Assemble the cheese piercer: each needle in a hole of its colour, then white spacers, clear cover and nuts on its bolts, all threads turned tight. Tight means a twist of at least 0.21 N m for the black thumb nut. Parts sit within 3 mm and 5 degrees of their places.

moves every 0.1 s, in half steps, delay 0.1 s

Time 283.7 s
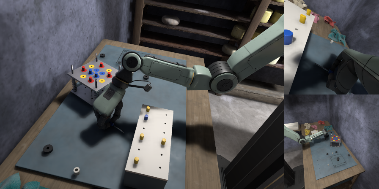C541 R485649372500600500433500425000t522541628i525567631m508553578r487551569e587597394

hold
hold
hold
Rt501502499i501498499
Rt500501500i500499500
Rt500499500i500501500
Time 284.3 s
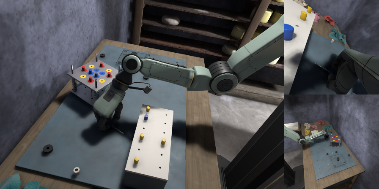C541 R485651372500600500433500425000t522541629i525567631m508553578r487551569e587597394

hold
Rt500499500i500501500
Rt500498500i500501500
Rt500495500i499505500m500500501r500500501
Rt500494500i499509499m500499505r500499505
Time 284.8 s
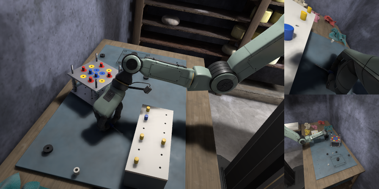C541 R485651372500600500433500425004t522538629i524569631m508553578r487551569e587597394

Rt500496500i499507499m500500507r500499507
Rt501500500m499500507r500499506
Rm499500506r500499505
hold
Rt500501500r500499502
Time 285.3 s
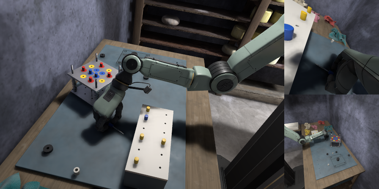C541 R485651372500600500433500425011t523535629i523577631m508552588r487549578e587597394

Rm500500501r500500501
hold
Rm500500501
R500492500
R500478500
R500464500
R502454499
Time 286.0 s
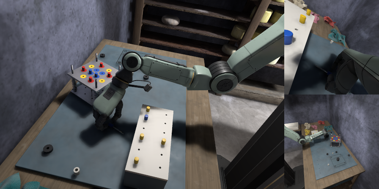C541 R485647372500600500433500425010t523536629i523577631m508552589r487548579e587597394

R500454500
R500460500
R500472500
R500488500
hold
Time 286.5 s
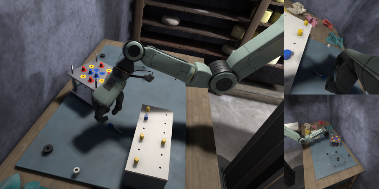C541 R485637372500600500433500425010t523536629i523577631m508552589r487548579e586596394

hold
R500516500500498500500t500499500i500501500
R501530502500494500500
R501540502500492500500
R501542502500492500500
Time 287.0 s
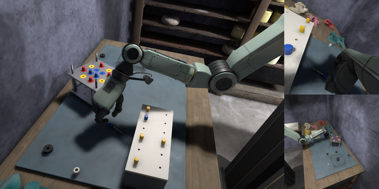C541 R485641372500600500436500423011t523535629i523578631m508552589r487548579e585596394

R501538502
R500532500
R500524500
R500516500
R500508500
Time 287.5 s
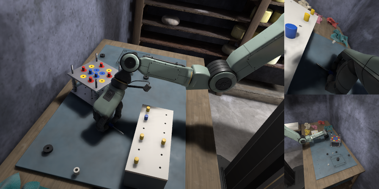C541 R485650372501600500438500422011t523535629i523578631m508552589r487548579e585596395

hold
hold
Rt499503500i500496500
Rt500505500i501495500
Ri501495500
Ri500495500
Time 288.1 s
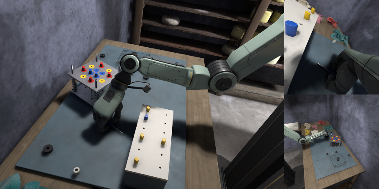C541 R485651372500600500438500422006t522538629i524574631m508552589r487548579e586596395

Ri500495500
Rt500501500i501495500
Rt500502500i501495500
Rt500504500i500499500
Rt500501499i500498499
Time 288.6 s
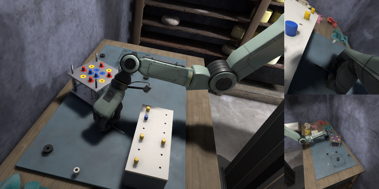C541 R485651372500600500438500422001t522540629i525568631m508552589r487548579e586596395

Rt500502498i500497497m500500496r500500497
R501496502r500500496
R500488500t501504498i501495498m500500496
R500480500i501496499m500500496r500500497
R500478500r500500497
